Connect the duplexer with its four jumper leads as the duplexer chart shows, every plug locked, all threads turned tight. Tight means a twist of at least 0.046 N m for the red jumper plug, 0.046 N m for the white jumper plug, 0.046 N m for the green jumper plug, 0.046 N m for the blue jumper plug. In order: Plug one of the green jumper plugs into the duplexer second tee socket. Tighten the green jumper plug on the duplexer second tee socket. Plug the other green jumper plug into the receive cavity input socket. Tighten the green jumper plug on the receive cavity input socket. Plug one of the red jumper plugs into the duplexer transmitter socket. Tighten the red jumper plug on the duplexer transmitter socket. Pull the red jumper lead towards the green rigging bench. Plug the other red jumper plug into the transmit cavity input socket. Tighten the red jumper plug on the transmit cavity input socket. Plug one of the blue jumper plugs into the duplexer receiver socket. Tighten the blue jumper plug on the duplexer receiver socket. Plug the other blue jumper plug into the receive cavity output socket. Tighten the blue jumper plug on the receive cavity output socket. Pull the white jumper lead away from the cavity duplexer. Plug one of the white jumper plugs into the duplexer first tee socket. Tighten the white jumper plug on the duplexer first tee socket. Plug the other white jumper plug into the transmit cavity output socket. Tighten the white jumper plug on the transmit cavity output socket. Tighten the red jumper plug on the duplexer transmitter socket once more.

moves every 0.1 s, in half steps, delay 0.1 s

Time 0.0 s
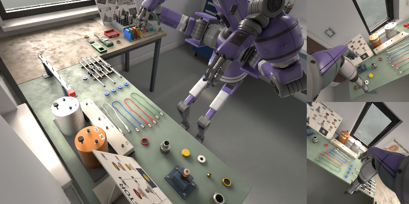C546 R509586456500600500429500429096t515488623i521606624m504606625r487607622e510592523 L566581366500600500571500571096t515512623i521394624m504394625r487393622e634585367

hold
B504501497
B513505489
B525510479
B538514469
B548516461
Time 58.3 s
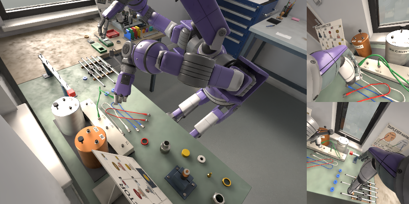C546 R467600453508599489418500443096t515488623i521606624m504606625r487607622e504601526 L476638378477597502504499600002t517466606i518442608m506455563r490457555e544574356

L421486467501504539500t502486493i503514491e497542473
L423494467503504539500t502485492i503515490
L423500467501506537500
L426502470502506535500t502484491i503517489
L434504473502504533500
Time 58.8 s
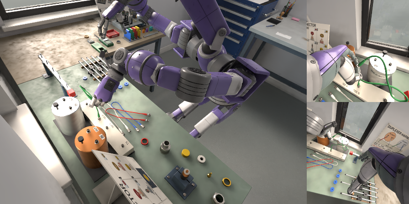C546 R467600453508599489418500443096t515488623i521606624m504606625r487607622e504601526 L452634368444582505510500600002t517465606i520442608m506455563r490457555e542585349

L440504475502504531500
L454504483504504523500
L468504488503502517500
L483502495500500510500
L492502499t502488494i502513492e498512498
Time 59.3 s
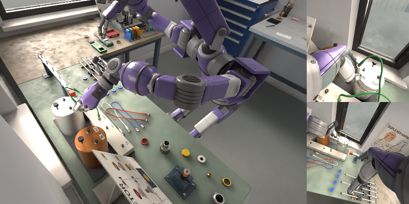C546 R467600453508599489418500443096t515488623i521606624m504606625r487607622e504601526 L440634364429570508512500599002t517466606i519442608m506455563r490457555e541591349

L498502500500500502500t502492497i501509495m500499499r500499500e499518496
Lt502493497e501514494
hold
L500500500i501508495
hold
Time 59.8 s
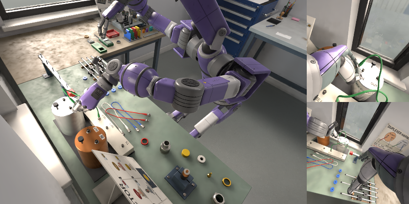C546 R467600453508599489418500443096t515488623i521606624m504606625r487607622e504601526 L440634364429570508512500599003t518466607i518442608m506454562r490456555e541593348

hold
hold
hold
L484502501501500506500
L467504502502500511500
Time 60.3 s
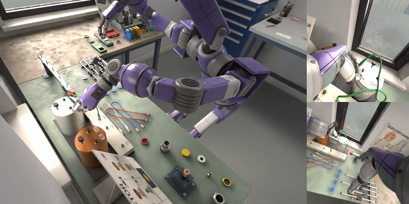C546 R467600453508599489418500443096t515488623i521606624m504606625r487607622e504601526 L438634364428568509512500599003t518466607i518442608m506454562r490456555e540594349

L461508503502500513500
L463510503502502511500
L477512502501502506500t501490496i502510494m500501501
L492512501t501491496i502509494
L498512500t501492497i502508495e498518500
